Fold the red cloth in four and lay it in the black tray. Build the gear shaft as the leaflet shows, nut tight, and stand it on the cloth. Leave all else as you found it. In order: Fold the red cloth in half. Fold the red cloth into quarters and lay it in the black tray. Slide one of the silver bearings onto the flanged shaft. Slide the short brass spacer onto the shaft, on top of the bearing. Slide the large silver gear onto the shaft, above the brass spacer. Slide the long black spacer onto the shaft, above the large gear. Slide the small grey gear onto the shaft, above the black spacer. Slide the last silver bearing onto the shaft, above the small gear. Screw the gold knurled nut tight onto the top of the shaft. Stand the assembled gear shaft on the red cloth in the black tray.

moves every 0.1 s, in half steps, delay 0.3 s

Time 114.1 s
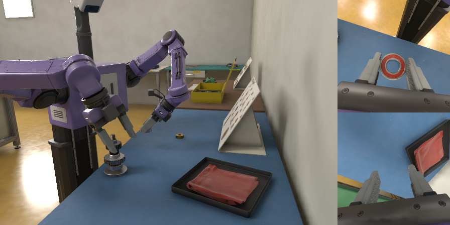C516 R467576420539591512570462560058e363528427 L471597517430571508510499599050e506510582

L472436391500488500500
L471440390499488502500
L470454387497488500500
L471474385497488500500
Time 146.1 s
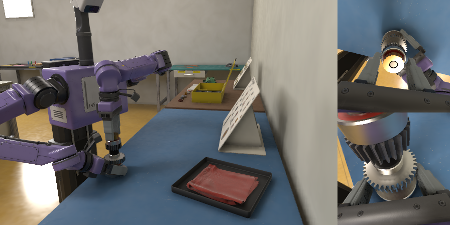C516 R450619469558550565575499434083e338569436 L449588468500600501493501400052e490529541

L500500503501370498500
L500500500500370500500e465456506
L502500501498368499500
L500498500498368499500e460458507
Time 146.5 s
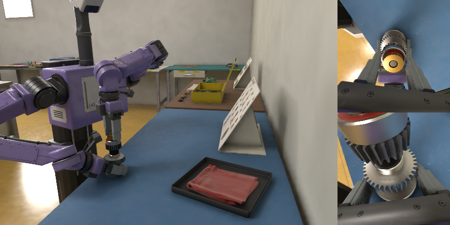C516 R450619469558550565575499434083e338569436 L449588468500600501568501427052e485519542

L502498501500370500500e469472504
L500498500500370500500e489490502
L502500501500370500500e500500500
L499500502500370500500e503502500
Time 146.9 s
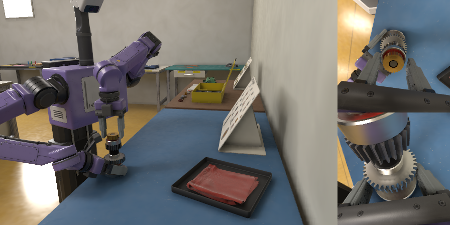C516 R450619469558550565575499434083e338569436 L449588468500600500600500500052e478511543

L499500502500370500500e499500502
L499500502500370500500e499498502
L500500500498376499500e500500500
L500500500498414499500e506504499
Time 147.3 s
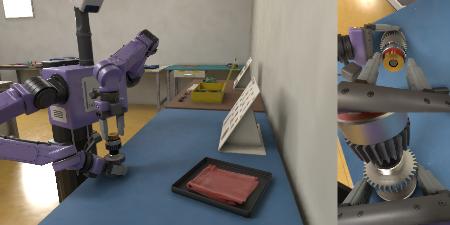C516 R450619469558550565575499434083e338569436 L449588468500600500568500573052e476510544

L499502502500458500500
hold
hold
hold
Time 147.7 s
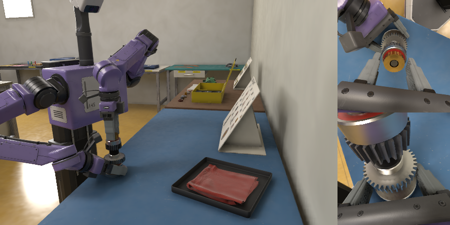C516 R450619469558550565575499434083e338569436 L449588468501600500500500600052e476510544

L502500501500500500460
L502500501500500500460
L500500500500500500460
L500500500500500500490
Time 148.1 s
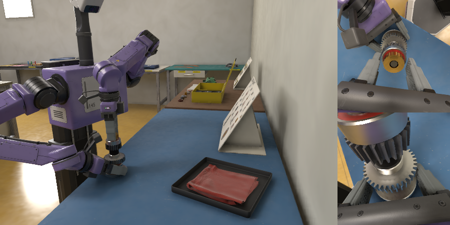C516 R450619469558550565575499434083e338569436 L449589468500600500496500600052e477510543

L500500500500526500490e514512498
L500500500500568500490
L500500500500608500500e541540496
L500500500499626502500
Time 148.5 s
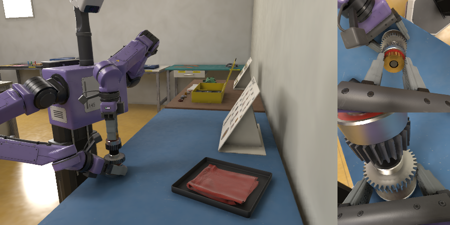C516 R450619469558550565575499434083e338569436 L449589468500600500496500600039e477510543

L500500500500630503500e542552494
L500500500502630501500
L502500501500630500500e533554493
L502500501500630500500
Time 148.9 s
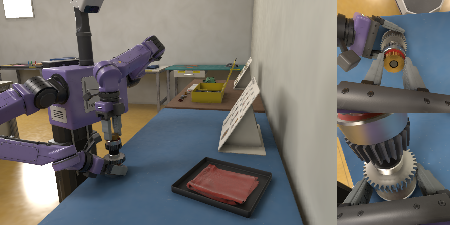C516 R450619469558550565575499434083e338569436 L449589468500600500557500582039e482516543

L500500503500630500500e528556493
L500500503502632501500
L502500501502632501500e519558494
L502500501502630501500
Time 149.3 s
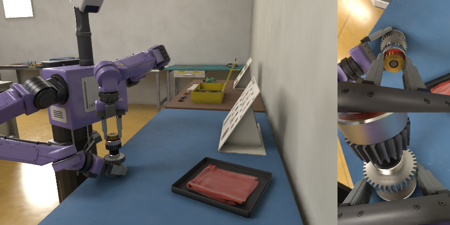C516 R450619469558550565575499434083e338569436 L449589467500600500599500514038e488525541

L502500501502630501500e510558493
L502500501502630501500
L503500502502630501500e503558490
L503498502502630501500
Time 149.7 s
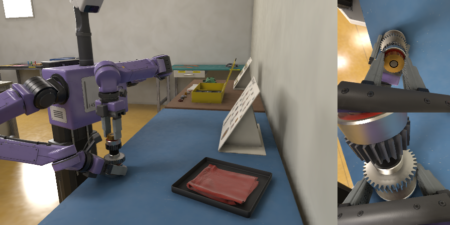C516 R450619469558550565575500433083e338569436 L449589468500600500578500437038e491535540

L502498501502632501500e499558494
L503498500502632501500
L503498500500630500500e490550490
L503498500500630500500
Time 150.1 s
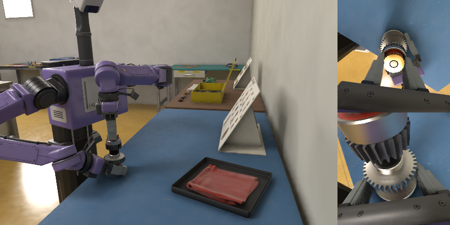C516 R451619469558550565574500433083e338569436 L449589468500600500507500400038e492545539

L503498500500630500500e494522495
L503498500500632500500e498504499
L503498500500632500500e502494501
L503498500500632500500e500498500
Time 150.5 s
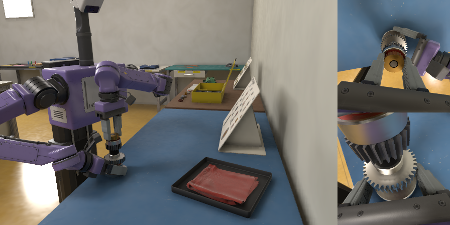C516 R451619469558550565575500433083e338569436 L449589468500600500432500427038e491554537

L503498500500630500500e500500500
L501498498500630500500e498500499
L501498498500606500500
L501498498500562500500
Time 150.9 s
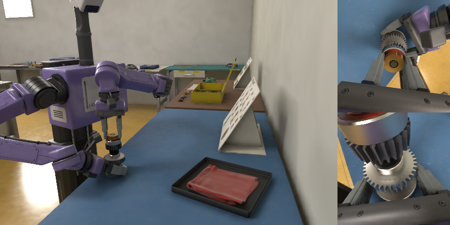C516 R450619469558550565575500433083e338569436 L449589468500600500400500501038e491555537

L501498498500524500500
hold
hold
hold
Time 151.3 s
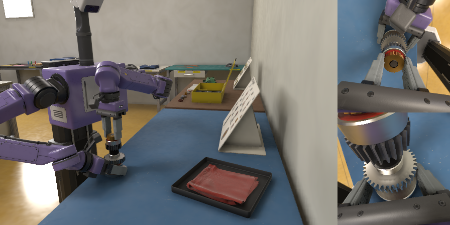C516 R450619469558550565575500433083e338569436 L449589468500600500417500555038e491556537

L500498500501498498514
hold
hold
hold
